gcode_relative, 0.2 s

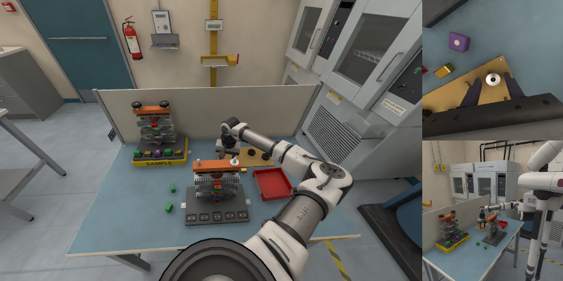R 764 -24 25, 2 1 -100, 10 99 1, 50. Base. Camera 252 8 646, 72 7 -69, 9 -100 0

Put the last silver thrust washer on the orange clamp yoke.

G91 G1 X-0.1 Y0.0 Z-0.3 A-0.2 B0.0 C0.0 S16.6
